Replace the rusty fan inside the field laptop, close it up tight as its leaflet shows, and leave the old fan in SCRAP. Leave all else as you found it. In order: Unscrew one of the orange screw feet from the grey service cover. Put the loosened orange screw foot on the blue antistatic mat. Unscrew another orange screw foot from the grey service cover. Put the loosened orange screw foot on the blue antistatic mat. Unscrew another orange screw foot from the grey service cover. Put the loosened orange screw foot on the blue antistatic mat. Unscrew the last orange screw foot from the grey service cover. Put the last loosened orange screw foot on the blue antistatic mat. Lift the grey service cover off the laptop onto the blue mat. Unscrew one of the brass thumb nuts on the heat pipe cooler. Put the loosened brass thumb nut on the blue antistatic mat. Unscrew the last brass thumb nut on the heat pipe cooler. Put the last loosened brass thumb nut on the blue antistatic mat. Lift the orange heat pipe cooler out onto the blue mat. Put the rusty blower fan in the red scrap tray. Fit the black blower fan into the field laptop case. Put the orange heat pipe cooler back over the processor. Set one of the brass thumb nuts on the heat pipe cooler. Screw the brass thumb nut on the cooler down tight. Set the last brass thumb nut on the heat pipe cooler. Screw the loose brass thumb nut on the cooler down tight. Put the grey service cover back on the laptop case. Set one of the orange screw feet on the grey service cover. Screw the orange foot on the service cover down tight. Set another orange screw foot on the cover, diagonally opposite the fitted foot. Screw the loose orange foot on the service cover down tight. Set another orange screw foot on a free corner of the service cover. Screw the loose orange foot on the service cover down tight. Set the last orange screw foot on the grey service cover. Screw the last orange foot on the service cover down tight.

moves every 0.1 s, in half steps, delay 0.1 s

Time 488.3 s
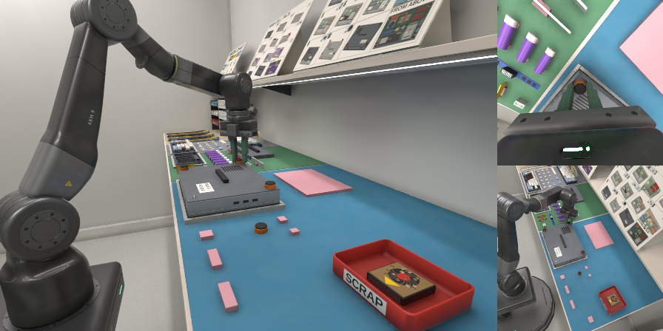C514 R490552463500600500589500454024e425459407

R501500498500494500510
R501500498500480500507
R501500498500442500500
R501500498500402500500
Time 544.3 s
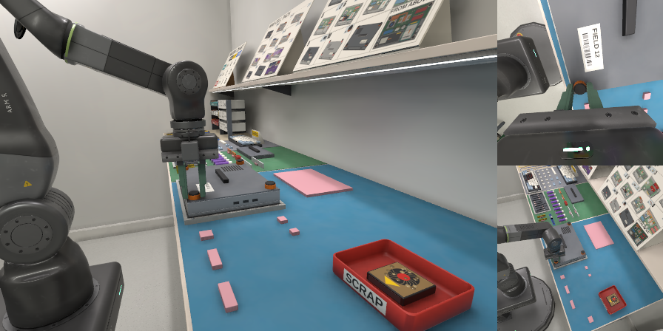C514 R469552388500600500600500499026e391448368

R502500501498624499500
R500500500498618499500
R500500500500576500500
hold
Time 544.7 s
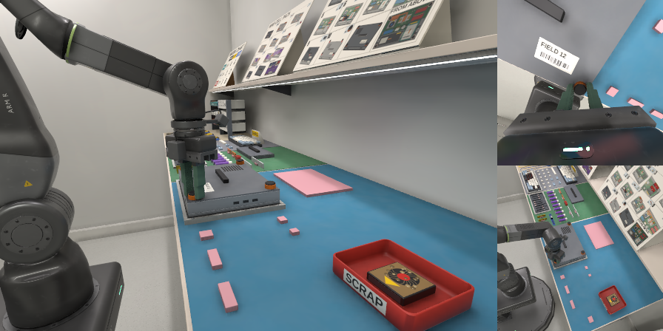C514 R469552389500600500566500425025e391448368

R500500500500508500500
hold
hold
R500500500500502500540
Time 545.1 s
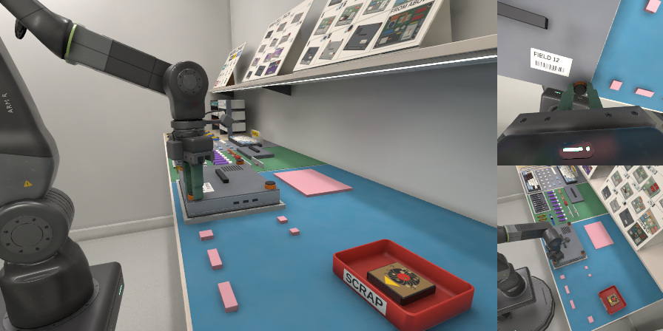C514 R469552389500600500562500422024e391448368

R500500500500502500540
R500500500500502500540
R500500500500502500540
R500500500500502500540
R500500500500502500540
R500500500500502500540
R500500500500502500540
R500500500500502500527
hold
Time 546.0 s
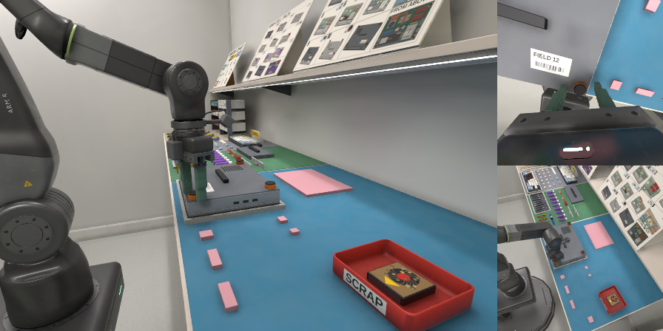C514 R469552389500600500562500421064e391448368

hold
hold
R501496498500498500500
R501482498500496500500
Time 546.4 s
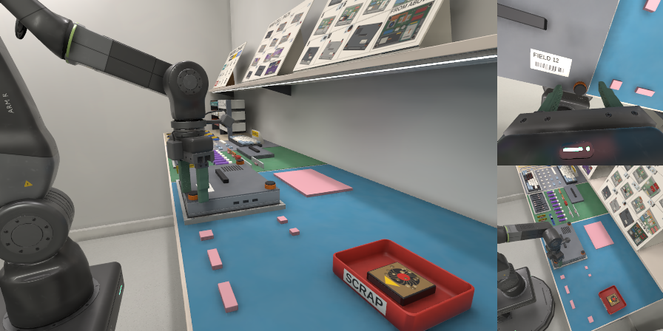C514 R469552389500600500562500421070e391448368

R502466494500490500500
R506450479500472500500
R513440458500456500500
R518434443500448500500
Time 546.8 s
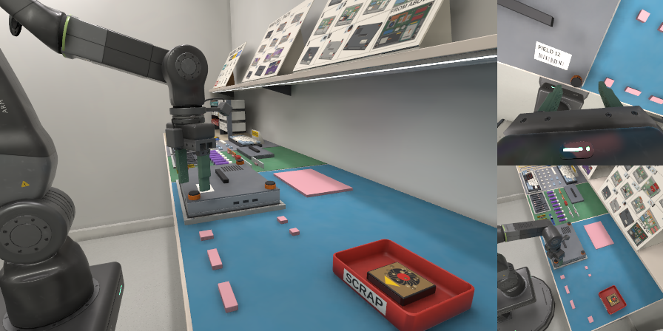C514 R470543384500600500575500434070e387449367

R521432435500444500500
R520436439500444500500
R519444447500446500500
R515454457498446499500
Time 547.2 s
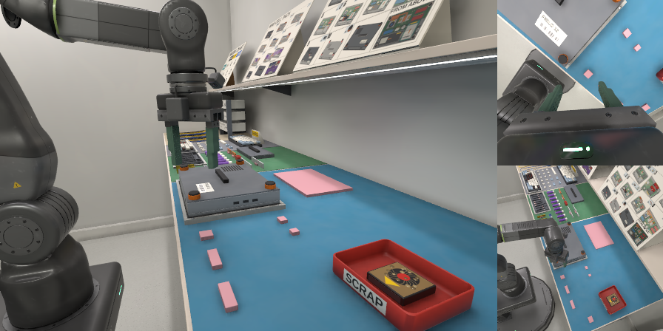C514 R474529371500600501595500469070e385449368

R511464464498444499500
R508474473500444500500
R506482483500448500500
R505490491498468499500
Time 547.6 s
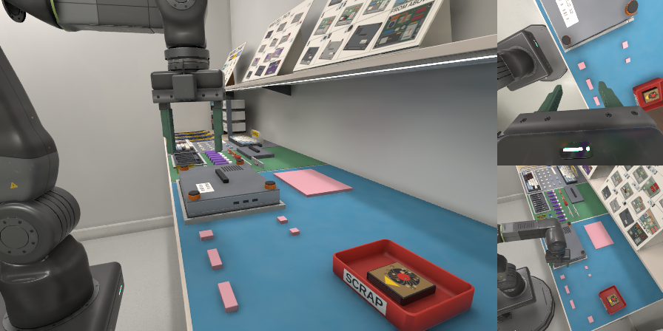C514 R476523365500600501600500509070e385449369

hold
R500500500499498502500
hold
hold
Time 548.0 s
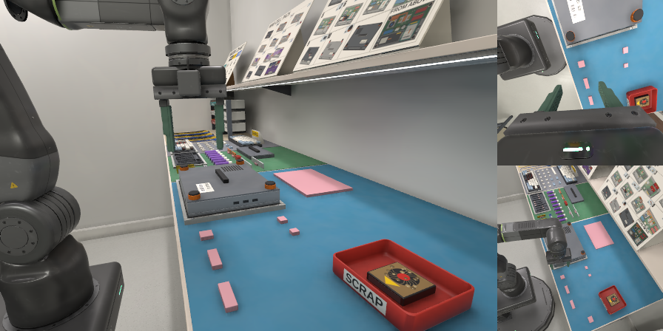C514 R477522365500600500599500514070e386449369

hold
hold
hold
hold
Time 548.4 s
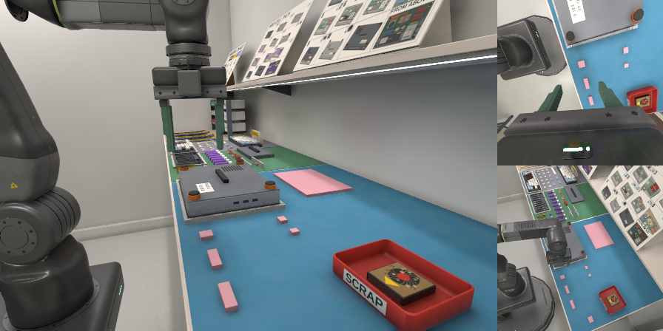C514 R477522365500600500599500514070e386449369

hold
hold
hold
hold
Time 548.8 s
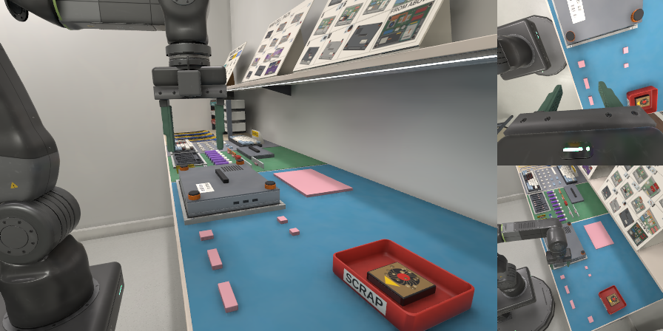C514 R477522365500600500599500514070e386449369

done
